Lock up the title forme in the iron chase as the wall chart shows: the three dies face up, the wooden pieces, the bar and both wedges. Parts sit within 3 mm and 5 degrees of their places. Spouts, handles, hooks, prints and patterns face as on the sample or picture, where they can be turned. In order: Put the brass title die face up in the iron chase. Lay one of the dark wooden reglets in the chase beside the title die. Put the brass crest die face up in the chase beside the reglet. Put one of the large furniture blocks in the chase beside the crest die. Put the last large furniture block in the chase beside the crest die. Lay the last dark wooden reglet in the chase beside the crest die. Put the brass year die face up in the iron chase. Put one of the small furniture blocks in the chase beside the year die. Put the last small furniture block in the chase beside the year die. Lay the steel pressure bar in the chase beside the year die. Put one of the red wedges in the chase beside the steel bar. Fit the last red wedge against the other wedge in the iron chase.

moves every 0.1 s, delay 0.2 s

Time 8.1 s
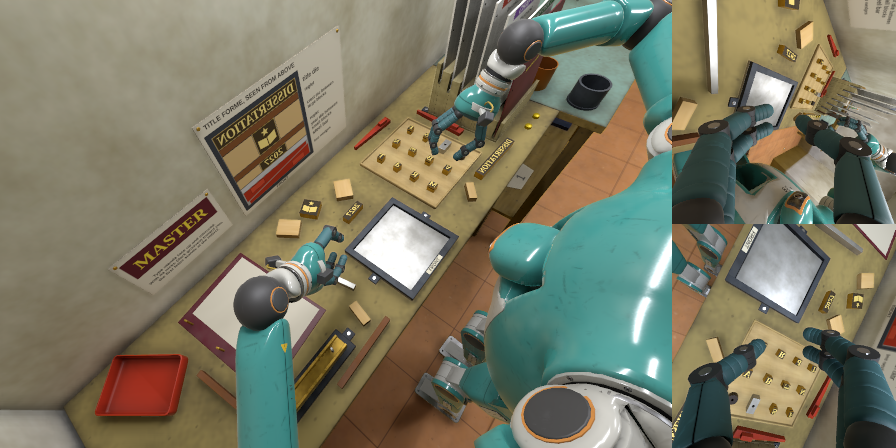C559 R556638382468593482406471517039t500472645i512527646m488527646e647590412 L484639317538573557517434573022t500520645i512481646m488481646e477614216

R532522526502510487500t500493502i500504501m500504501 L463511473466508512500
R532521525502511489500 L463513471467508512500e491474534
R532521525501513491500 L463515467469508512500e493467525
R532521525501514494500 L462516463473508511500e496467516
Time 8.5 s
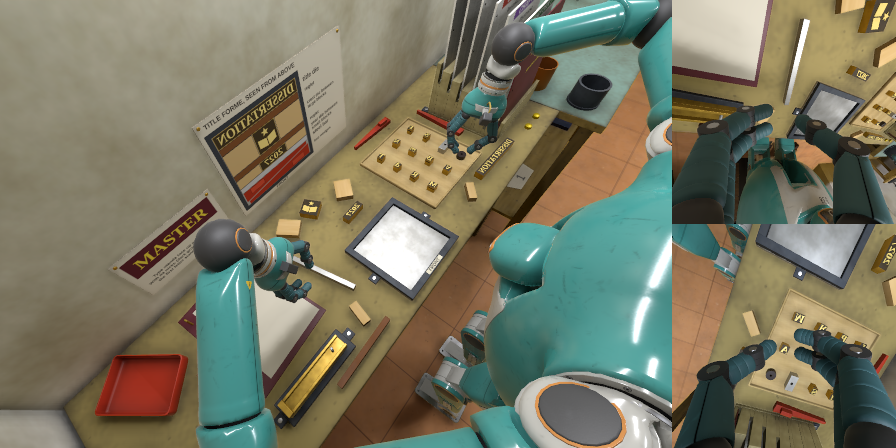C559 R571648393488598486404492528028t500478644i512522646m488522646e653588410 L468644305527596509535482592024t500521646i512480646m488480646e471603231

R533523525500514496500 L463520460479507509500e499479504
R533520525500514497500 L465519458487507509500e501491492
R534522524499515499500 L468523457495506507500
R534522523499515501500 L469523456502505505500
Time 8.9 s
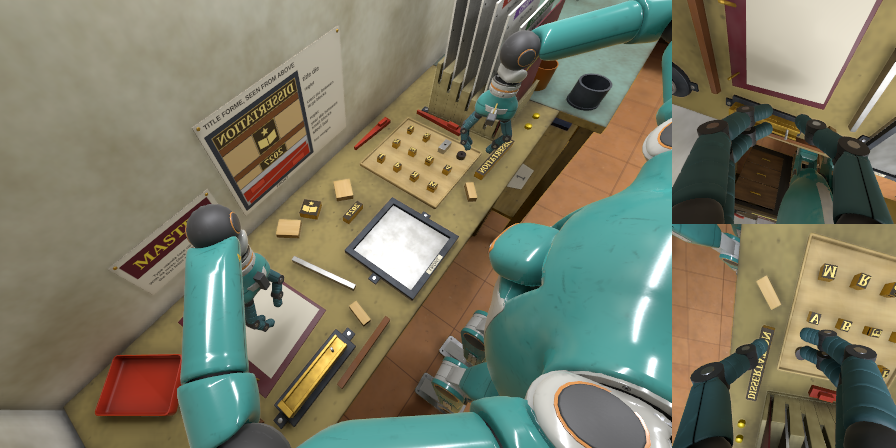C559 R585657404493599488412500547035t500473645i512526646m488526646e663583405 L451652289510596472544520587024t500521646i512480646m488480646e471593233

R530520521498513503500 L471524455510504502500
R526518518497511503500 L473525455517504500500
R519513512498508502500 L476525458521503499500
R512508507499505502500 L480522463522502498500
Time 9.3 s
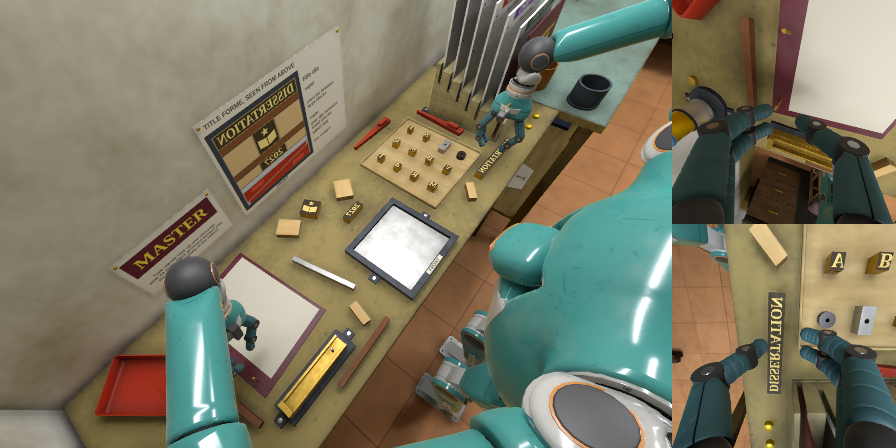C559 R599666413489598487423500564036t500473645i512526646m488526646e671577399 L437662270503598479549516585024t500521646i512480646m488480646e475594216

R505504503 L486515474518502498500
R501501502 L491509485512501499500
L496504494506501500500
hold
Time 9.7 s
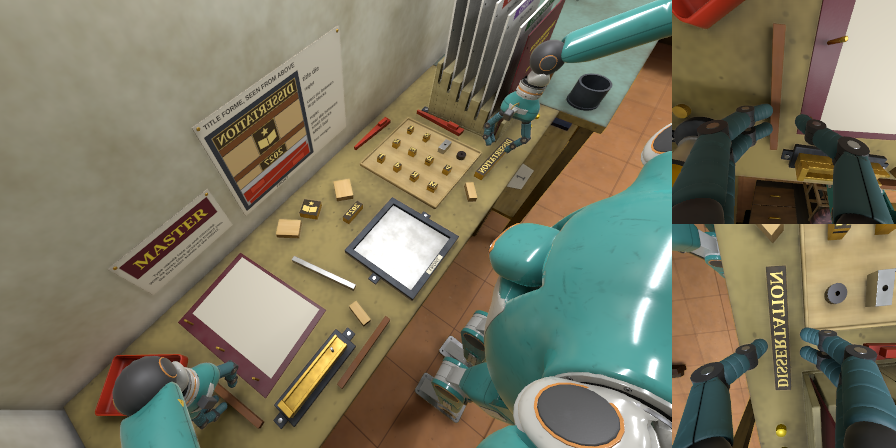C559 R604669415486598486428499569036t500473645i512526646m488526646e672575398 L429670256506600507552491585024t500521646i512480646m488480646e480593204

L500500500500500500500
hold
hold
R500502498
R501504497499500500500
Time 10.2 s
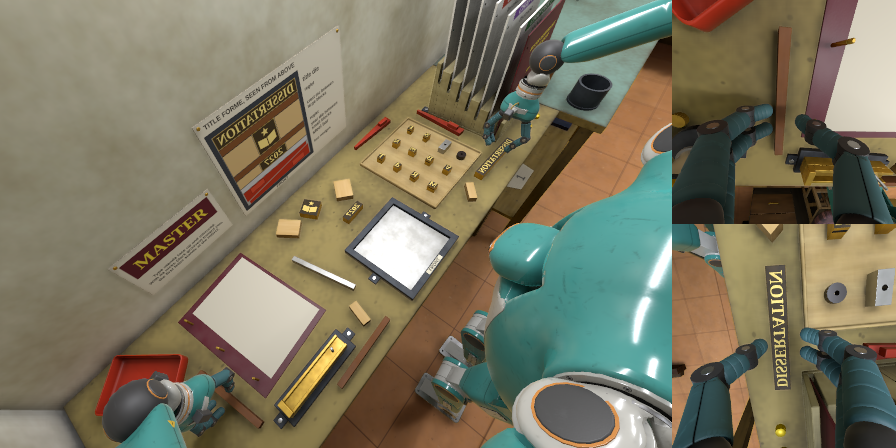C559 R604669416486598486428499569036t500473645i512526646m488526646e672575398 L428671256506599510553488584024t500521646i512480646m488480646e480593203

R502506497
R501509497
R501512498
R501514499
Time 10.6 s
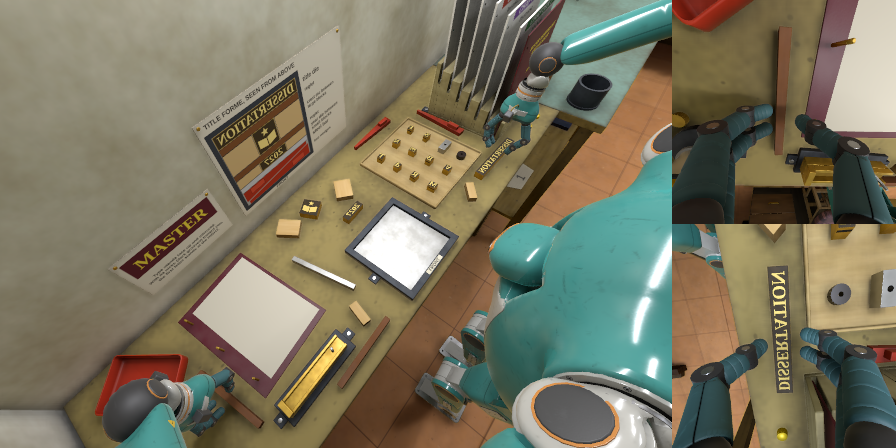C559 R604671415486598485428500569036t500473645i512526646m488526646e672576399 L428671256506599510553488584024t500521646i512480646m488480646e480593203

R500514500
R500512500
R500508500
R500505500
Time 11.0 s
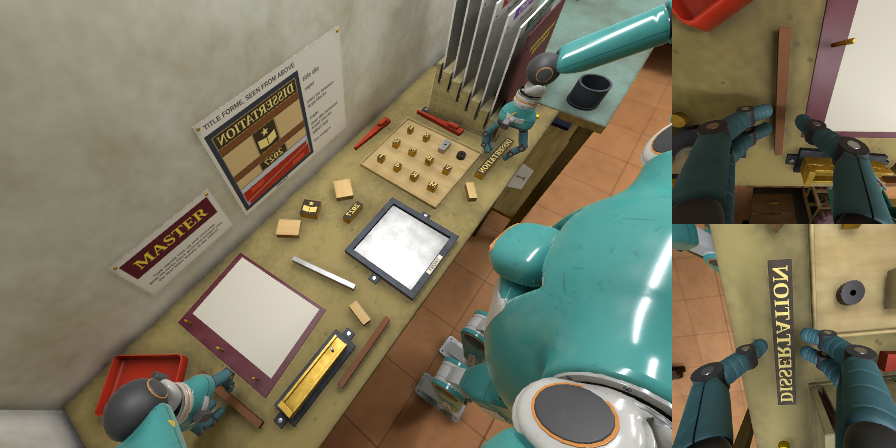C559 R604677414486598485428500569036t500473645i512526646m488526646e671579400 L428671256506599510553488584024t500521646i512480646m488480646e480593203

R500503500
hold
hold
hold
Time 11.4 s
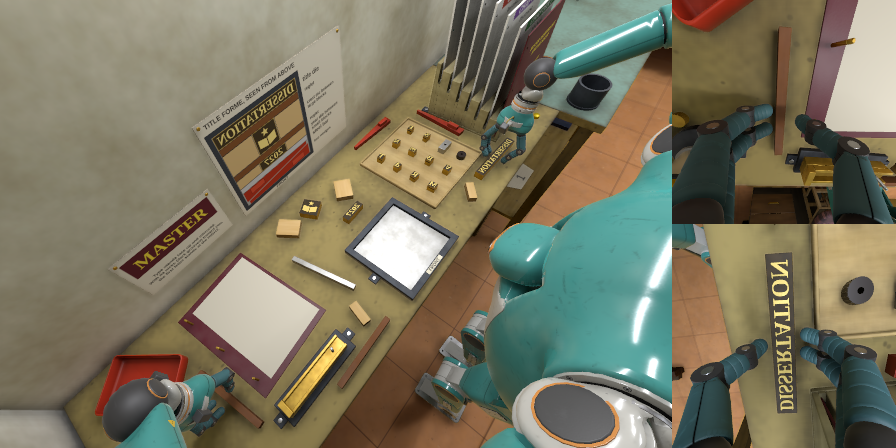C559 R604679414486598485428500569036t500473645i512526646m488526646e671580400 L428671256506599510553488584024t500521646i512480646m488480646e480593203

Rt500508500i500492500m500492500
Rt500511500i500488500m500488500
Rt500511500
Rt500507497i500495498m500495498
Rt500518491i500487494m500487494
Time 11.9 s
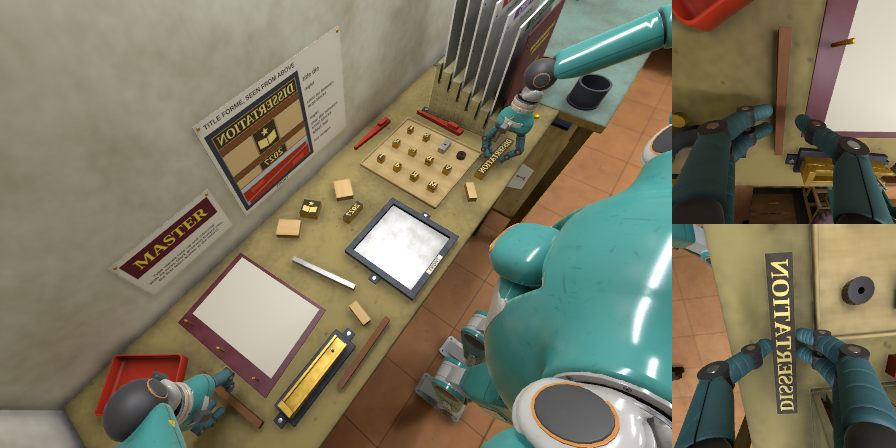C559 R604679414486598485428500569022t500480646i512519647m488519647e671580400 L428671256506599510552488584024t500521646i512480646m488480646e480593203

Rt500529484i500478490m500478490
R500497500t500529484i500477490m500477490
R500492501t500530483i500476489m500476489
R499485501t500530484i500475489m500475489
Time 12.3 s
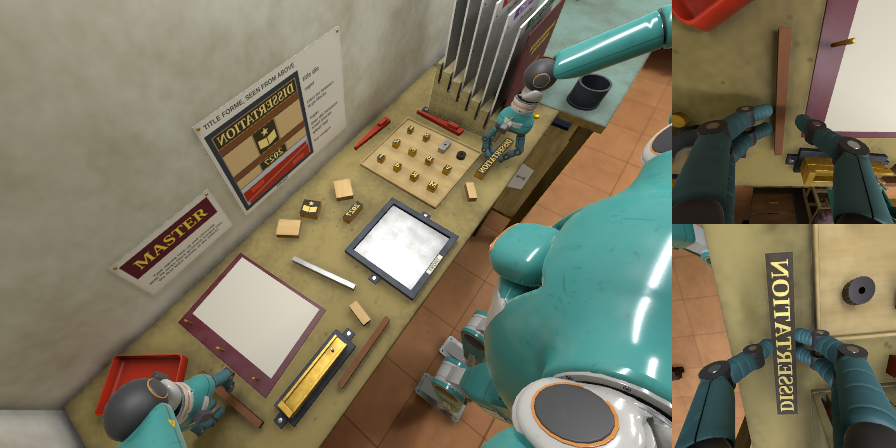C559 R604679414486598485428500569019t500482644i512518646m488518646e671580400 L428671256506599510552488584024t500521646i512480646m488480646e480593203

R499478500
R495474497501500500500
R488474495504501501500
R474478490508501504500
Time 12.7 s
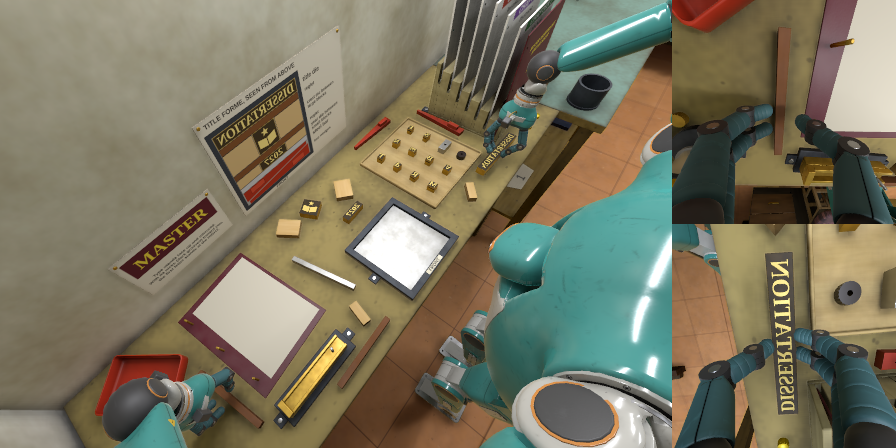C559 R604672414486598486428500569019t500482644i512518646m488518646e672576399 L428670256506599510553488584024t500521646i512480646m488480646e480593203

R460484484512500505500
R449489477514500506500
R445491474513500507500e474531522
R446492472511500507500e466537522
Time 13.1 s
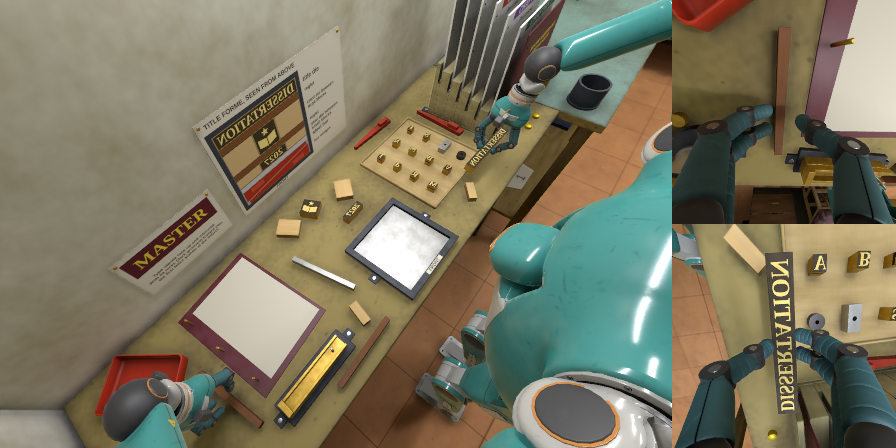C559 R587665408480598502429484568019t500482644i512518646m488518646e668580402 L428671256506599510552488584024t500521646i512480646m488480646e480593203

R447494471509500506500e455541521
R447493470508500505500e449540519
R449498467505499504500e441539513
R451499465502499504500e440534507
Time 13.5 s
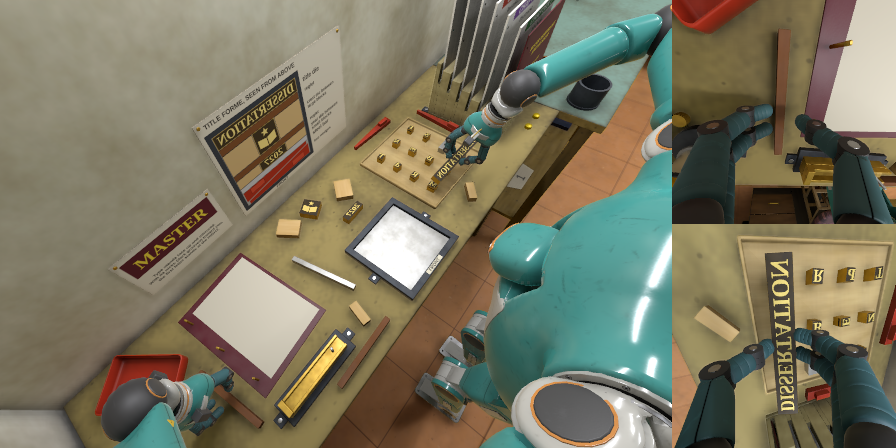C559 R563663397472595516431468565019t500482644i512518646m488518646e650597411 L428670256506599510553488584024t500521646i512480646m488480646e480593203

R452497464500498504500e440527501
R454500461497498502500e441524496
R455500460495498502500e444520491
R456501459493497501500e448517488
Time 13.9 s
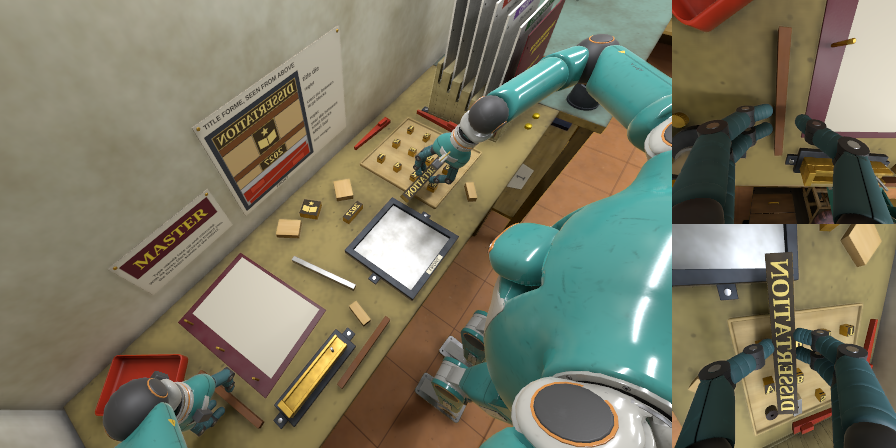C559 R542664382467593516431465563019t500482644i512518646m488518646e624611413 L428671256506599510553488584024t500521646i512480646m488480646e480593203

R459504457491497500500e452517485
R462503459489497501500e459514484
R467502462488497501500e468512484
R476502470490497500500e477510486
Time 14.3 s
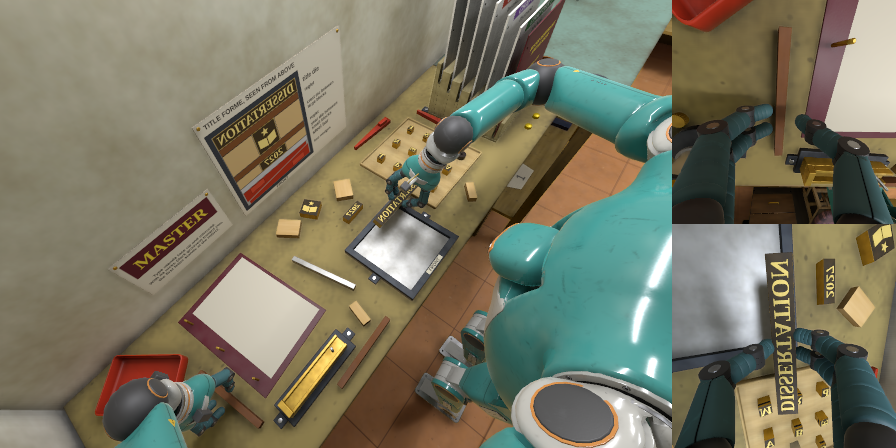C559 R523666364466594502429473564019t500482644i512518646m488518646e602618407 L428671256506599510552488584024t500521646i512480646m488480646e480593203

R484500480493498500500e486505491
R492500490496499500500
hold
hold
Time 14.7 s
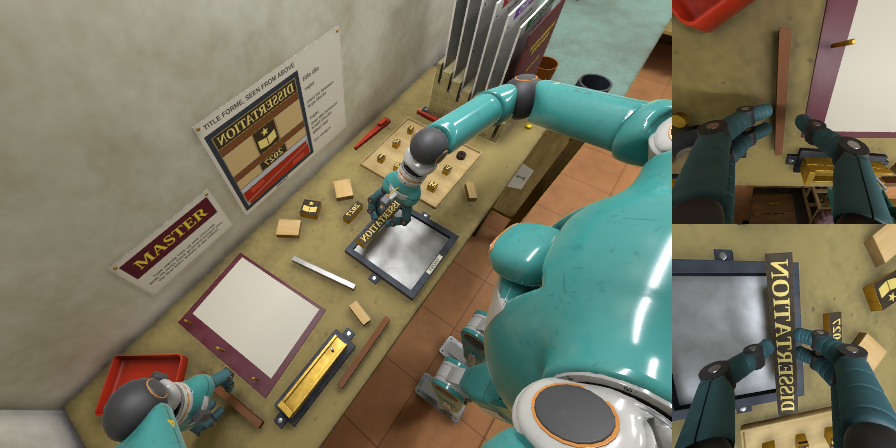C559 R514667354467594490426480565019t500482644i512518646m488518646e595621403 L428671256506599510552488584024t500521646i512480646m488480646e480593203

R501497500
hold
hold
R501505499501501501500 L500501500
R500511499502501502500 L499501500
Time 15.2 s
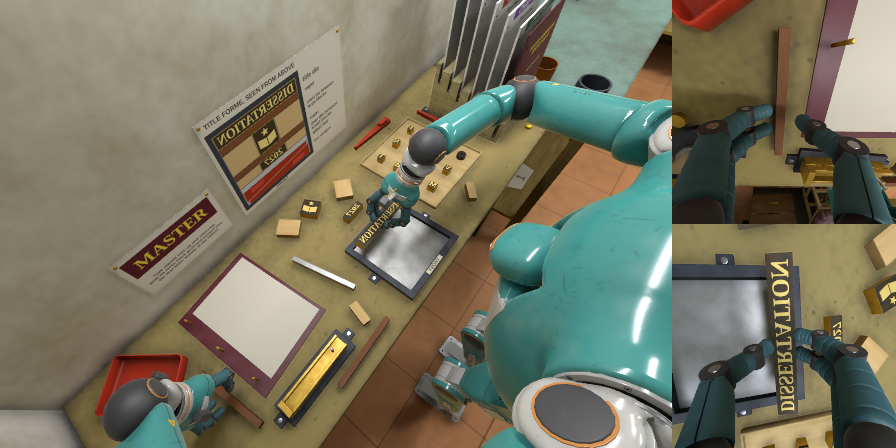C559 R514667354466594490427480565019t500482644i512518646m488518646e595622403 L428671256506599510552488584024t500521646i512480646m488480646e480593203

R501513499 L499503500
R500509501 L498504500
R501506501 L498505500
R502502502 L499507501
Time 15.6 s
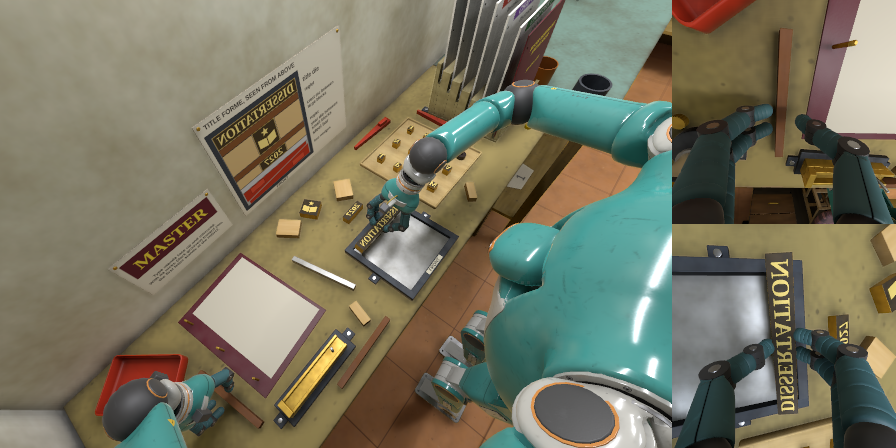C559 R514673354465593492427478565019t500482644i512518646m488518646e596625402 L428672256506599510552488584024t500521646i512480646m488480646e480594204

R503499502 L500510500
R503498503501500500500 L500513500
R501499501502500498500 L500513500
R500502500504500496500 L500511500
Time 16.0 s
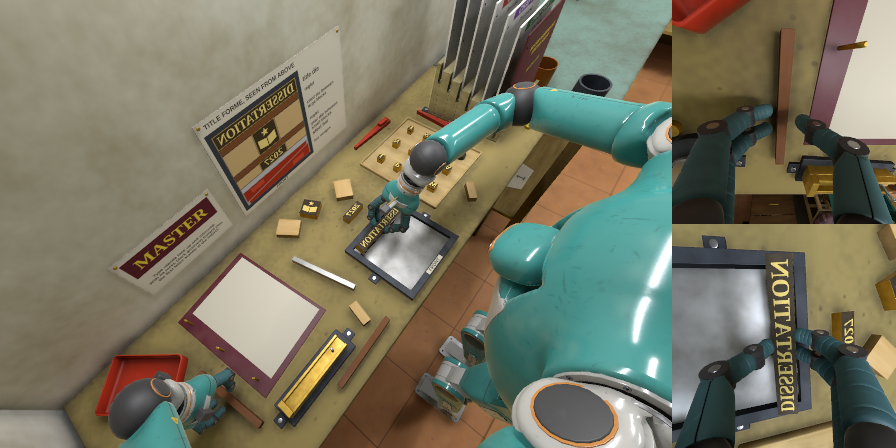C559 R515674355465593493427478565019t500482644i512518646m488518646e597625402 L427676256506599510552488584024t500521646i512480646m488480646e479596205

R499503499505500496500 L500508500
R499503499504500497500 L500505500
hold
R500498500501500500500
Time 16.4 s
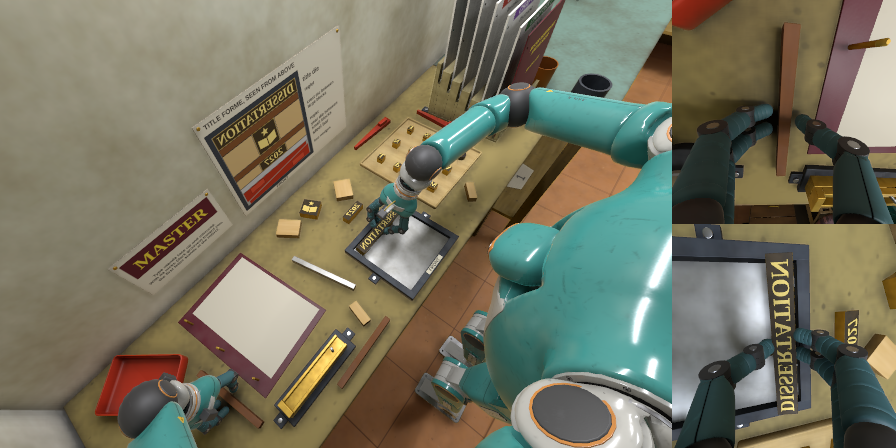C559 R515676355470595498426478564019t500482644i512518646m488518646e592625400 L427680256506599510552488584024t500521646i512480646m488480646e479598206

hold
hold
R500500500t500523490i500481492m500481492 Lt500495499i500503500m500503500
Rt500508497i500493498m500493498 Lt500494499i500504500m500504500
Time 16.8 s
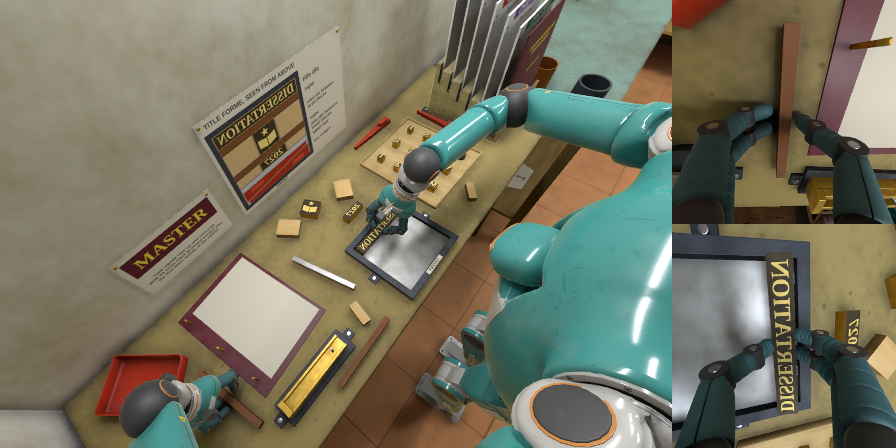C559 R515676355470595499426478564019t500482644i512518646m488518646e592625400 L427680256506599510552488584024t500521646i512480646m488480646e479598206

Rt500499500i500501500m500501500 Lt500494500
Rt500498500i500502500m500502500 Lt500495500i500504500m500504500
R501499499t500497500i500503500m500503500 Lt500496500i500504500m500504500
Lt500495500i500504500m500504500
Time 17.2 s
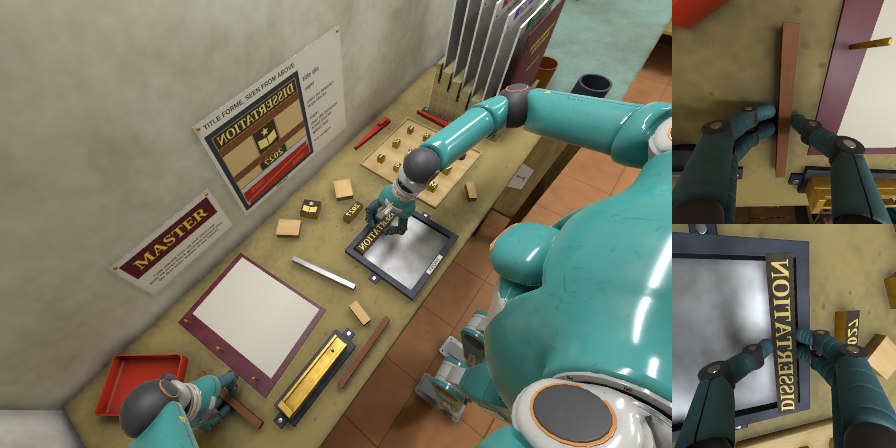C559 R514676355470595499426477564024t500480645i512521647m488521647e592625400 L427680256506599510552488584014t500515646i512483646m488483646e479598206

Rt500499500m500499499 Lt500499500i500501500m500501500
Lt500488495i500508497m500508497
Ri500499499 Lt500477487i500517492m500517492
Rm500497499 Lt500469480i500525488m500525488
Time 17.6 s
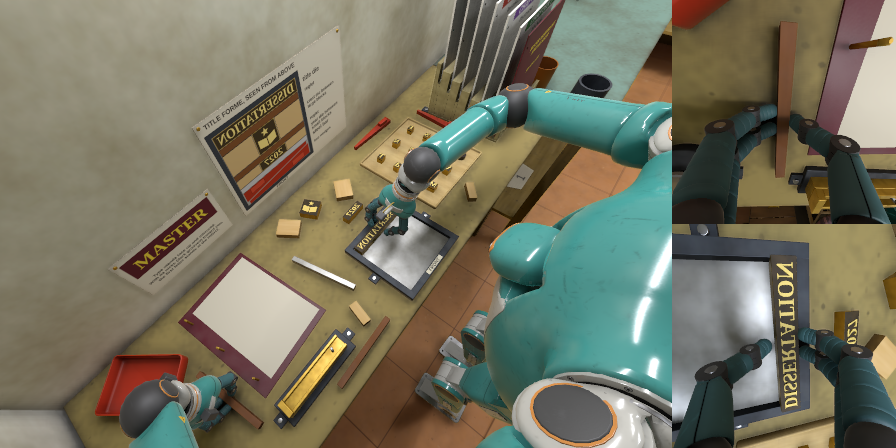C559 R514676355470595499426477564029t500478645i512523647m488524647e592625400 L427680256506599510552488584010t500513646i512485646m488485646e479598206

Rm500496499 L500499500
R500499500i500498499 L500494500t500472482i500525488m500525488
R499498501m500496498 L500489500t500473483
R497498503m500496498 L500482500
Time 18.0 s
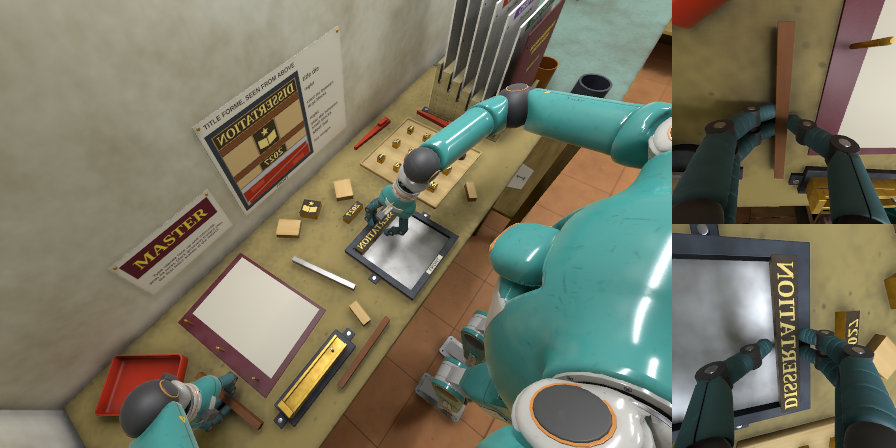C559 R514676355470595499426478564028t500478645i512523646m488524647e592625400 L427679256506599510552488584007t500510644i512486646m488486646e479598206

R495499504m500496499 L501477500501500501500
R495499504i500500501m500498500 L506474505501498502500
R496499503t500499500i500501501m500502501 L512475512501495503500
R497500503 L522477523503490506500
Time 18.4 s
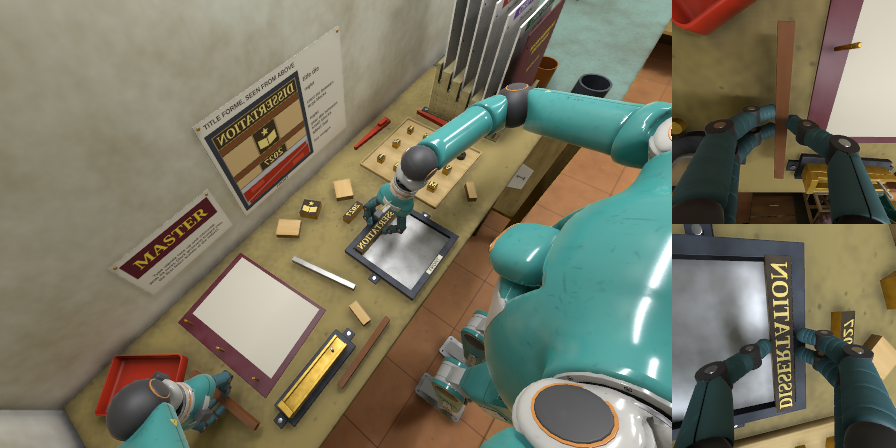C559 R513676356470595499426478563027t500477645i512522646m488520645e591624400 L428670257504599511552488585007t500510644i512486646m488486646e480593203

R498500502t500502499i500501500 L531480531505486508500
R500498501 L537483535505484508500
R501496500t500504499 L538486537506483507500
R501494500t500504499 L538488539506482506500
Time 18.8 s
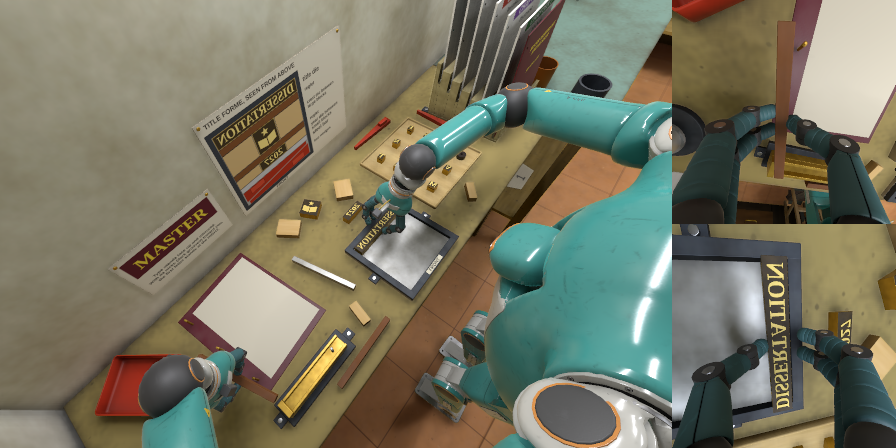C559 R513676356470595499426478563030t500475645i512523646m488522646e591624400 L441661268492598516537488592007t500510644i512486646m488486646e484586198

R500493500t500505499 L539489539506482505500
R500491500 L539491540506483503500
R499489500501499500500 L539493540506483502500
R495488501503495501500t500498500m500501500 L539495539506483500500
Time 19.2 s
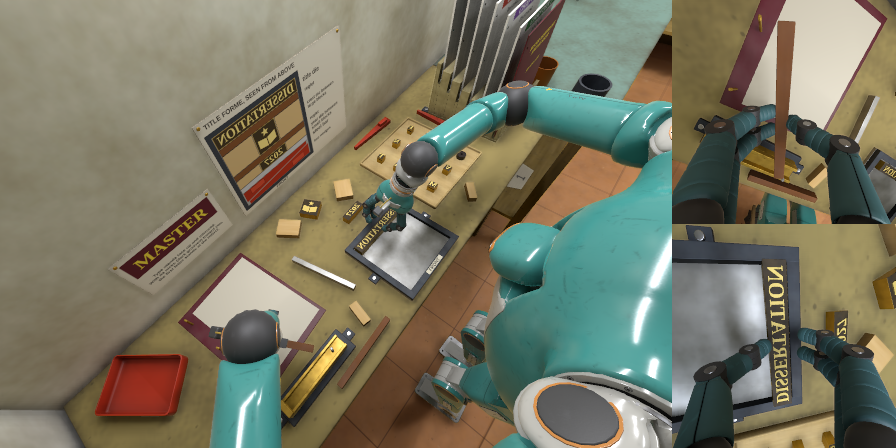C559 R513673356470595499426477564026t500479644i512523646m488522646e591623400 L458656285480596521513482597007t500510644i512486646m488486646e482587201

R490489503506488502500t500497501 L538496539506483499500e482518534
R482492507511477504500t500496501i500501500 L538498540505483498500e480520542
R473494509516468506500e487482499 L539500541505483496500e482523549
R470498511519464505500t500498501m500501501e485481496 L538504540504483495500e485525553
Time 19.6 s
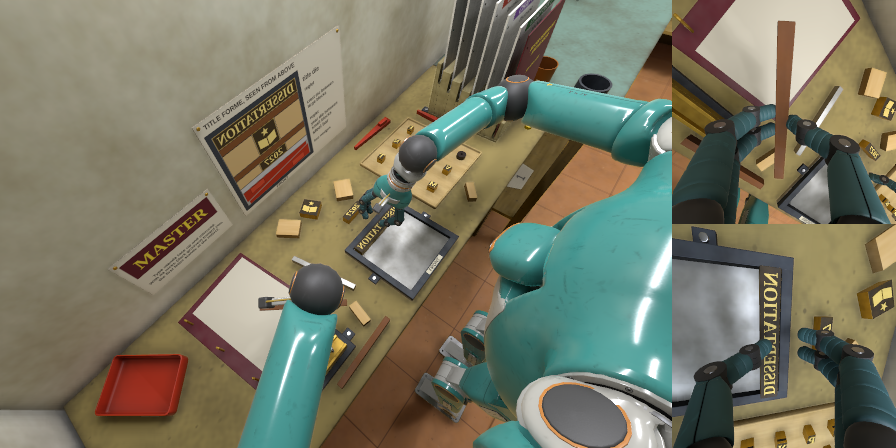C559 R508668358467594502417469546029t500477645i512523646m488523646e588618400 L475655302475594523489474596007t500510644i512486646m488486646e475595216

R467496512521462504500 L537503540504483495500e490522556
R467500512521462501500 L538506539503484493500
R467501512520461499500 L538508539502484491500t500474484i500526487m500526487
R466500512519460497500 L538509539501484491500
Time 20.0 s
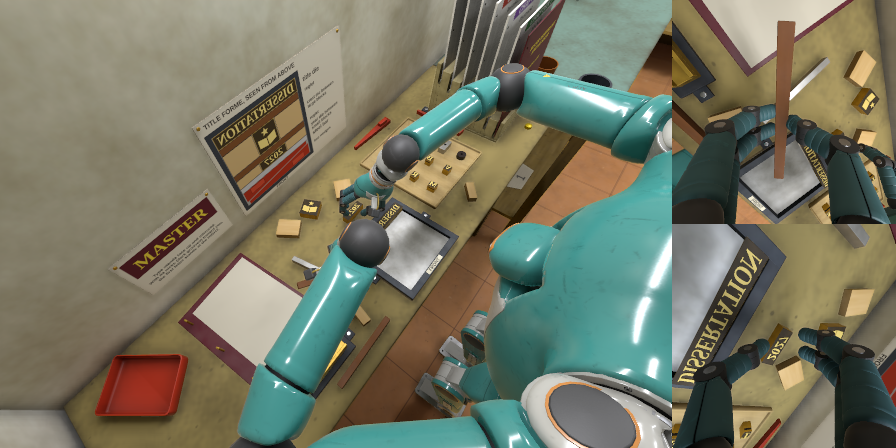C559 R495667363460591509409461486032t500475646i512524646m488524647e581610398 L492657319478595521464472589007t500510644i512486646m488486646e471605240

R467502512519461496500 L537511539500484490500
R466503512518460495500 L537513539500484489500
R466503512517460493500 L535514538499484488500
R470503511514464493500 L531514534498486489500
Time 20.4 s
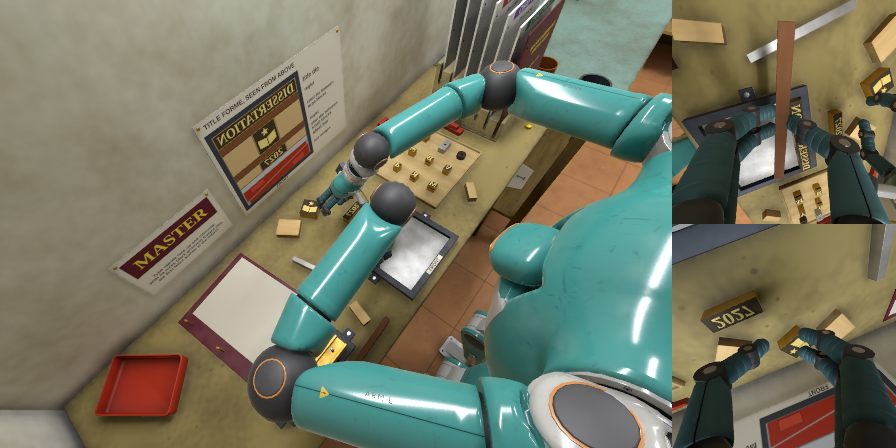C559 R480668369460591511433479429032t500475646i512524646m488524647e572605391 L509662335488598517440480577007t500510644i512486646m488486646e475614264

R474503509511469494500 L527513529498489490500
R481503507508478495500 L520510520499492493500
R488501504505486497500 L512506512499495495500
R495500502502493499500 L505503505
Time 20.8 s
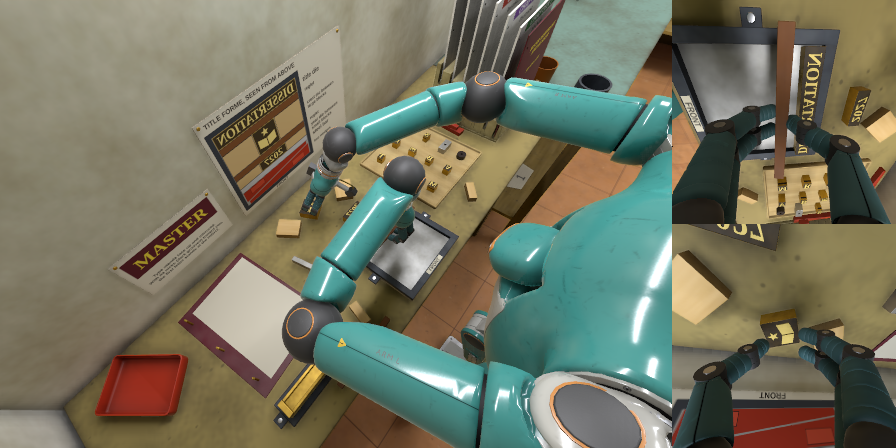C559 R469670373466594509470498405032t500475646i512524646m488524647e562605380 L521667347500599512425492566007t500510644i512486646m488486646e482620278

hold
hold
hold
hold
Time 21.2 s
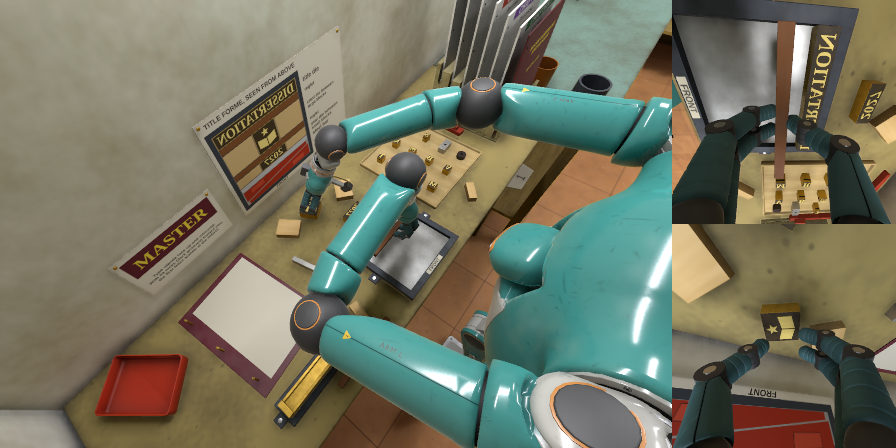C559 R468670373466594508476500403032t500475646i512524646m488524647e561605379 L522668349502599511424494564007t500510644i512486646m488486646e483621279

R500501500t500492500i500508500m500508500 L501509499501499501500
R500501501t500486500i500514500m500514500 L502517499
R500502501t500487500i500513500 L502518499
R500502501500500499500 L501513499
R501502500 L500509498
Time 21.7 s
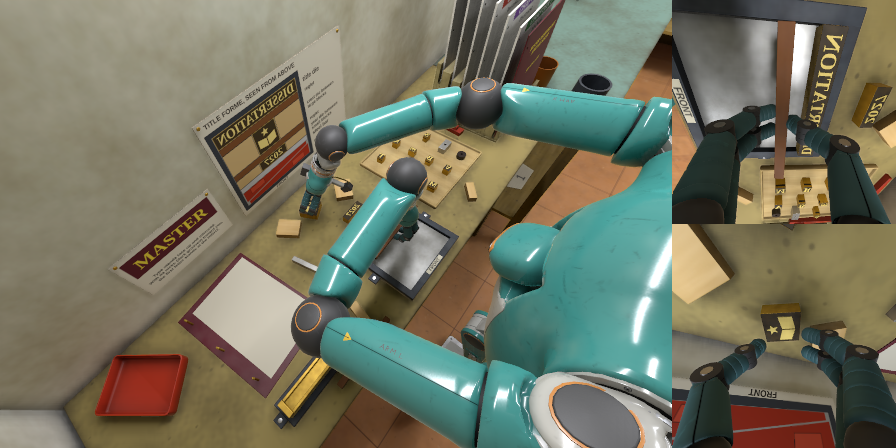C559 R468670374466594508476500403049t500466646i512532646m488533647e561605379 L523672348501599512423493564007t500510644i512486646m488486646e484624278

R501502500 L498504498t500474486
R501503501 L497501498
R500504501 L498501498
R500504500 L500502499498500502500
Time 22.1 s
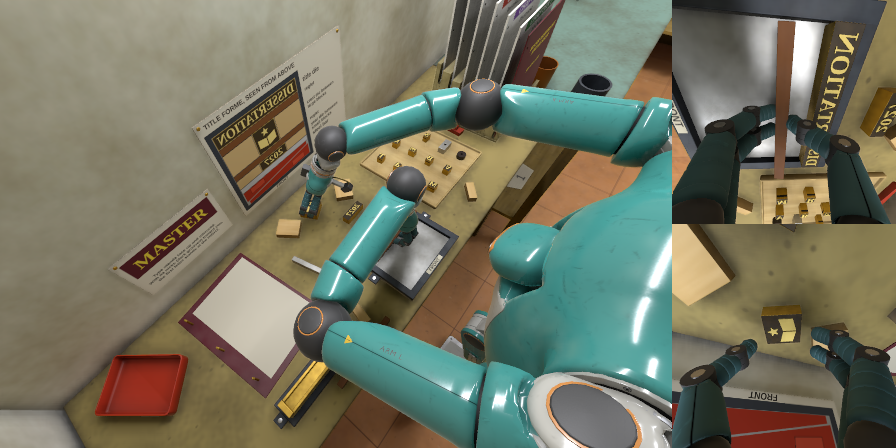C559 R468671374467594508476500403059t500461646i512538646m488538647e561605379 L522676348501599512423493564007t500510644i512486646m488486646e484625277

R500505500 L501504500496500504500
R500510501 L501505502495500504500
R500514501 L501506502496500503500
R500514500 L501504501
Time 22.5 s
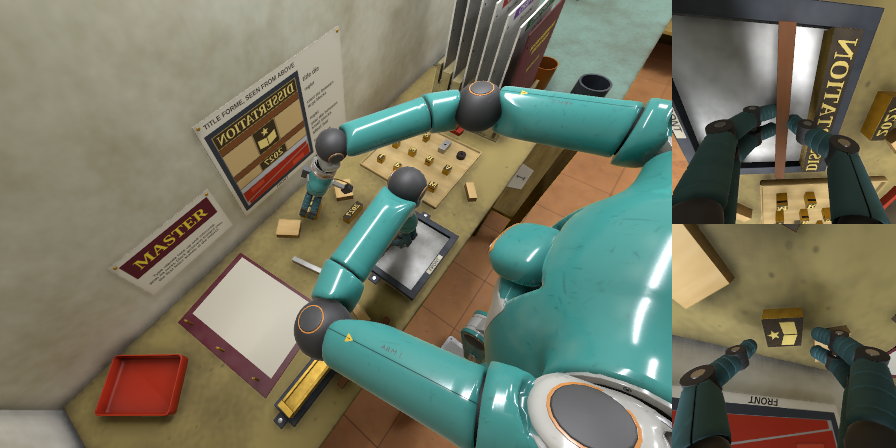C559 R468673374467594508476500403060t500461646i512538646m488538647e561607378 L522677347497600508423493564007t500511645i512486646m488486646e485625280

R500511499
R501509500
R500506501
hold
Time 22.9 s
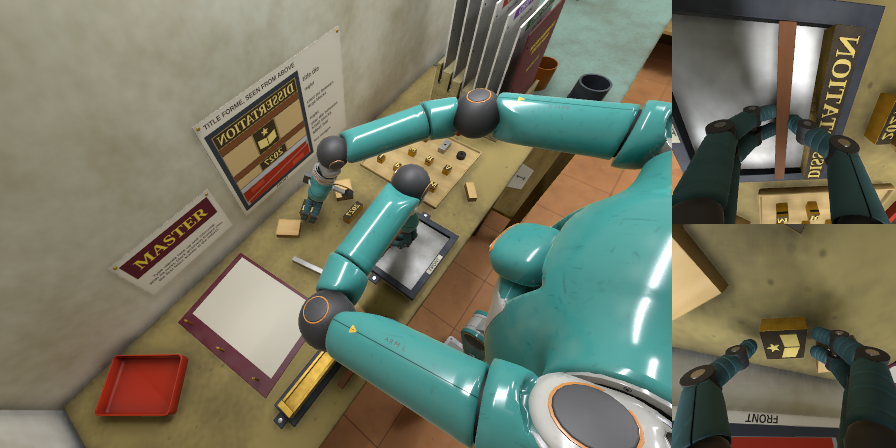C559 R468679374467594508476500403060t500461646i512538646m488538647e561610377 L522678347495600506424493564007t500511645i512486646m488486646e486625281

hold
hold
Rt500509500i500492500m500491500 Lt500486493i500513494m500513494
Rt500503499i500498500m500497499 Lt500499500i500501500m500501500
R500500500t500514497i500489499m500489498 Lt500501500i500499500m500499500
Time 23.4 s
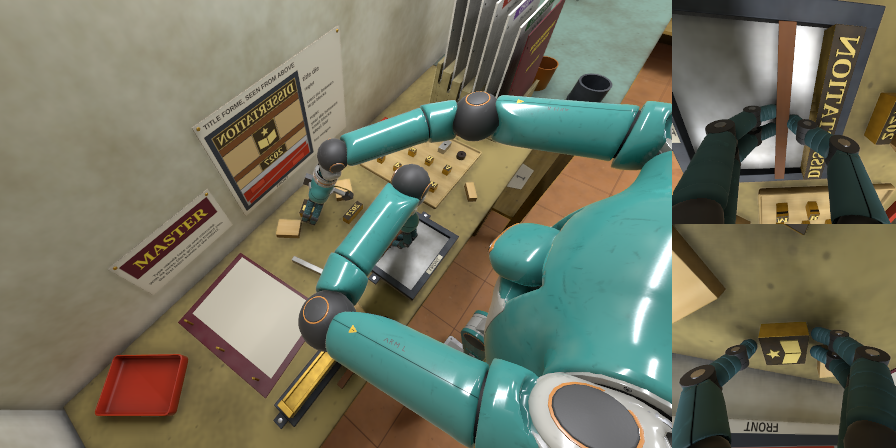C559 R468680374467594508476500403059t500461646i512538646m488538647e561610377 L523678347495600506424493564007t500511645i512486646m488486646e486625281

Rt500505500i500495500m500495500 Lt500502500i500497500m500497500
Rt500500501m500500501 Lt500503499i500496500m500496500
Rt500510499i500492499m500491499 Li500497500m500497500
Rt500524492i500482496m500481495 Lm500499500
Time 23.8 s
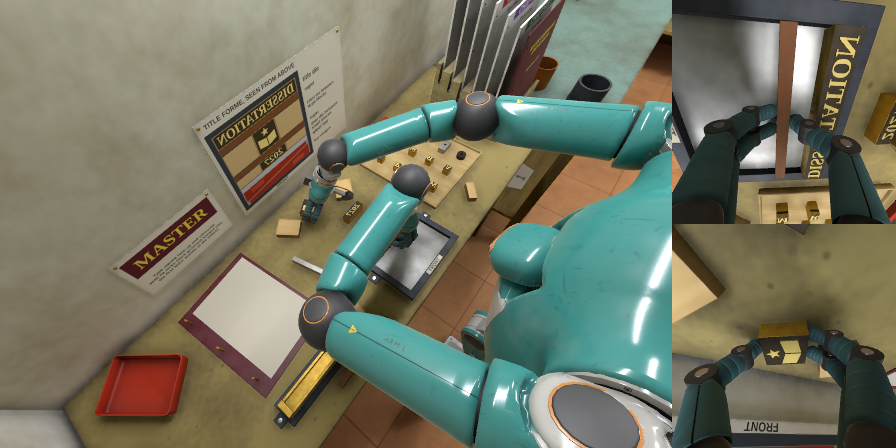C559 R468680374467594508476500403047t500468645i512532646m488532647e561610377 L523678347496600506424493564012t500514645i512484646m488484646e486625281

Rt500534486i500474492m500473491 Lt500503500i500501500
L500498500t500503501i500501500
Rt500533486i500473491m500473491 L500494500t500503501i500500501
Rt500532487i500474492 L500490500
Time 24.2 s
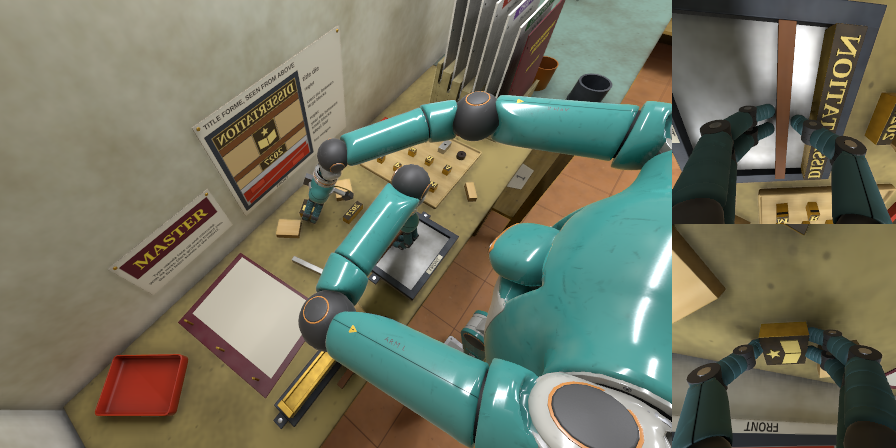C559 R468680374467594508476500403043t500470645i512531646m488531646e561610377 L523678347496600506424493564018t500517645i512482646m488482646e486625281

Rm500473492 L500486500i500499500
L495483500501501501500
L487483498503504503500
R500497500e499494500 L475485495507509505500
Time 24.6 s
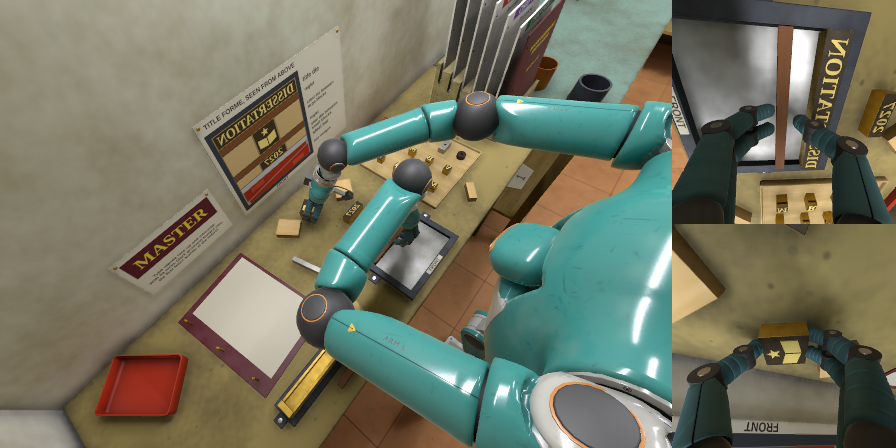C559 R468680374467594508476500403043t500470645i512531646m488531646e561610377 L521671347494600507425491565019t500519645i512482646m488482646e485622281

R500493500 L461488493511514508500
R500486499 L451490492511518510500
R500481499 L447493492508519512500
R505476497502498501500t500531488i500475493m500474492 L446494493504519512500
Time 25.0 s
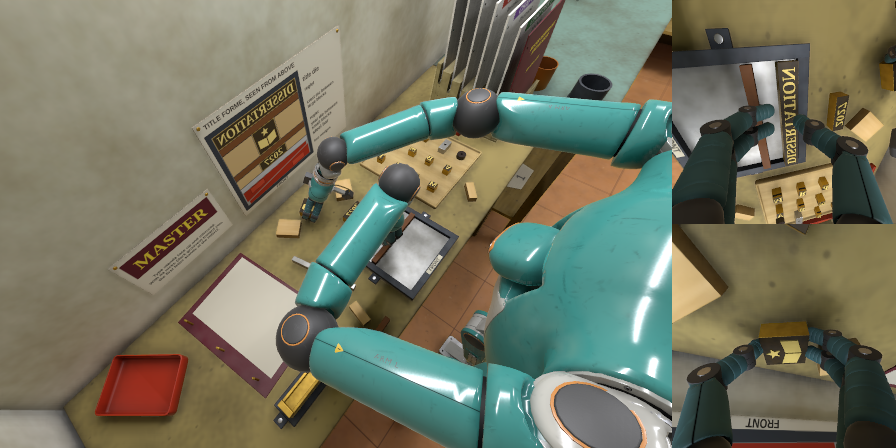C559 R469678374467594508476500403043t500470645i512531646m488531647e561608377 L506667346487597522439475575020t500519645i512482646m488482646e477617268

R514476494504494502500 L446496493500519511500
R525482488506490503500 L448497493497518510500
R537488483509485503500 L452497494494516509500
R545492479510481502500 L454497494492515509500
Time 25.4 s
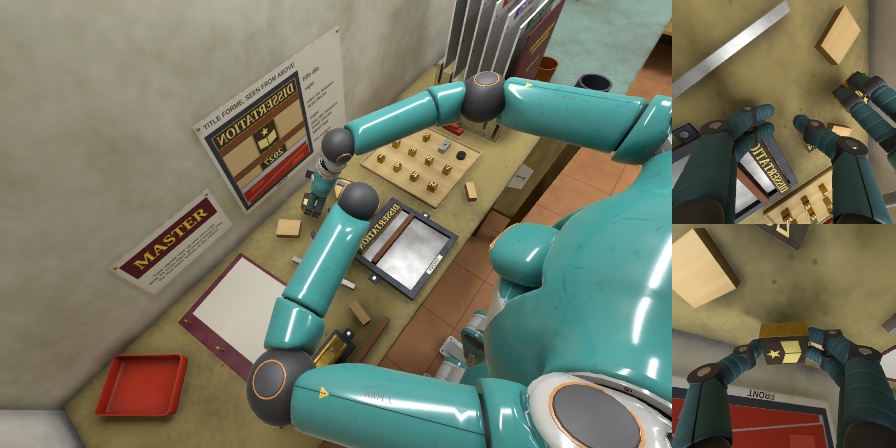C559 R474669371464593511484505401043t500470645i512531646m488531647e566602385 L482665343479593529467465588020t500519645i512482646m488482646e473610255

R551495475509478501500e526486527 L451498494488515508500
R556497472508475499500e525486523 L449499494484516507500
R559499471505473496500e525488521 L452499496482515505500
R559500472502472494500e524490518 L458500497482513504500
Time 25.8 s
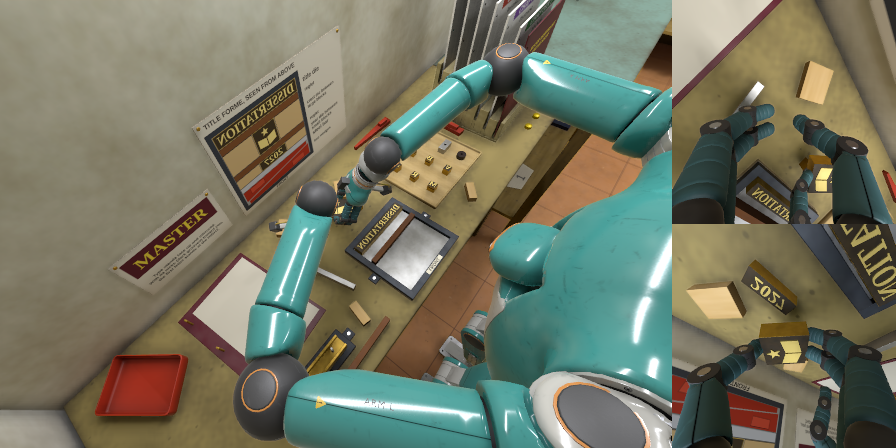C559 R494666361459590511515519403043t500470645i512531646m488531647e578597397 L461664341473594519492478597020t500519645i512482646m488482646e472604255

R558503472498472493500e524493517 L471501497486509503500
R556503473494472492500e525496515 L482499498491506502500
R552504475492473491500e524499513 L492500499
R543504479490476492500t500530488e521501511 L498499500499501500500
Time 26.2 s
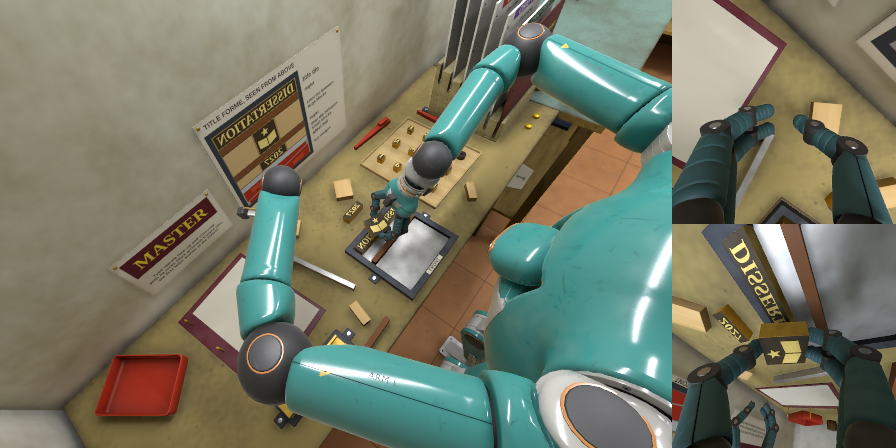C559 R519668348466594494555515418043t500470645i512531646m488531647e589594405 L447664340471596504508499600020t500519645i512482646m488482646e473602264

R531504485491483494500e515503508
R519503491494490496500e509503505
R508500495497495499500e504501501
hold
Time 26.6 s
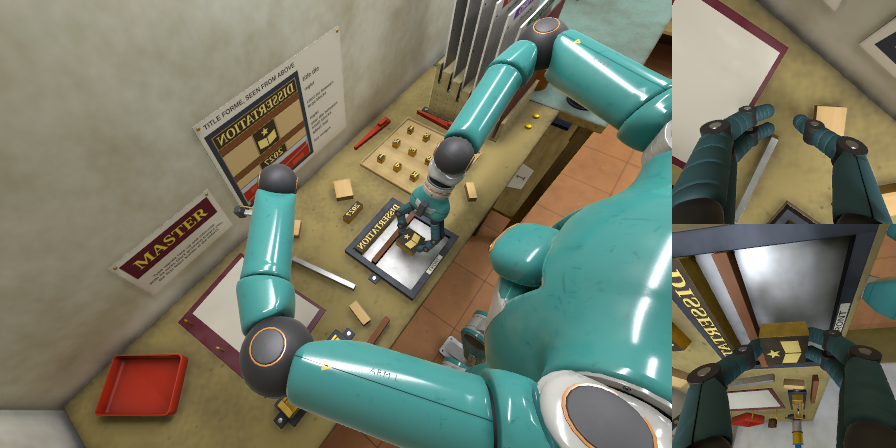C559 R534670340478594475575500434043t500470645i512531646m488531647e596595408 L446664340471596503509499600020t500519645i512482646m488482646e473602264

hold
L500501500
hold
hold
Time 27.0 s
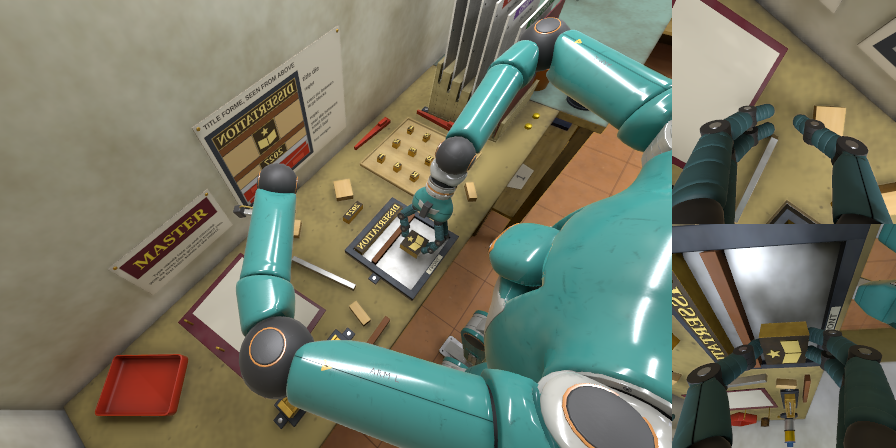C559 R534670340478594475576500435043t500470645i512531646m488531647e596595408 L446664340471596503508499600020t500519645i512482646m488482646e473601264

R500498500
hold
R500499500
R499505501
R498511501
R498514501
R499513501
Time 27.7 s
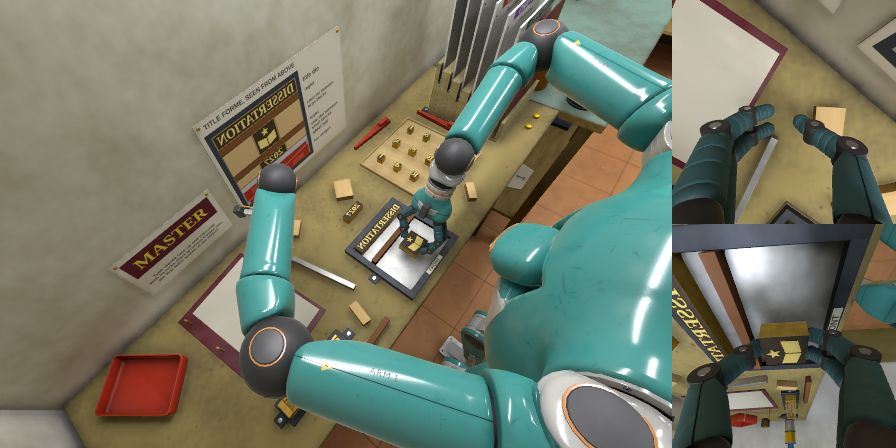C559 R534672340478594475576500435043t500470645i512531646m488531647e596597408 L446664340471596503508499600020t500519645i512482646m488482646e473601264

R498509502
R495504504
R492500507
R490499508
